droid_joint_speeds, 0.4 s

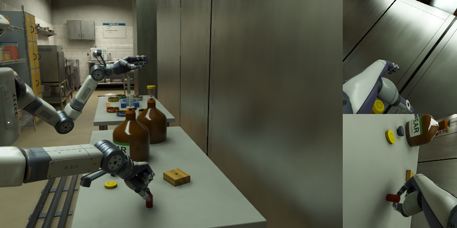R joints 60 70 -74 104 90 -32 -67, 579 -300 38, 57 -11 -82, 18 98 -1, 8, tips 16 29 124, 16 61 125, 7 43 71, -10 40 62, -21 40 56. L joints 34 37 7 112 27 -44 85, 643 367 420, 83 -56 0, -52 -77 -36, 96, tips 15 12 123, 21 -106 124, 4 -106 125, -13 -107 122, -28 -104 102. Torso joints 565. Camera 462 -1131 479, 22 95 -21, 97 -22 0

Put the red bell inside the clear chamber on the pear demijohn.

[0.15, 0.01, 0.12, 0.09, 0.13, -0.27, -0.03, 1.00, 0.000, 0.000, 0.000, 0.000, 0.000, 0.000, 0.000, 0.000, -0.006, 0.000, 0.000, -0.006, -0.001, 0.000, -0.004, 0.00, 0.00, 0.00, 0.00, 0.00, 0.00, 0.00, 0.00, 0.000, 0.000, 0.000, 0.000, 0.000, 0.000, 0.000, 0.000, 0.000, 0.000, 0.000, 0.000, 0.000, 0.000, 0.000, 0.000]
